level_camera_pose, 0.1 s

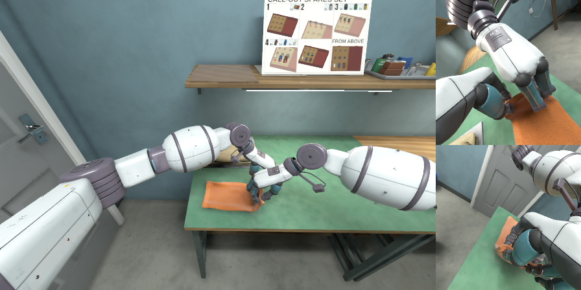R 165 551 386, -8 100 2, -99 -8 9, 2, tips 22 48 152, 30 71 154, 6 69 153. L 179 551 470, 1 100 1, -99 0 11, 0, tips 21 -48 153, 30 -67 155, 6 -64 155. Base. Head 0 37. Camera 1402, 0 60 80, 100 0 0
R541638347492600502401492509002t500500500i500500500m500500500 L545638368501600501401500511000t500500500i500500500m500500500 B500500500 E500500

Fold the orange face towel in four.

R537635347493600502401493509000t501513495i500490497m500497499 L541635368501600501401501511000t502480492i499515494m501506497
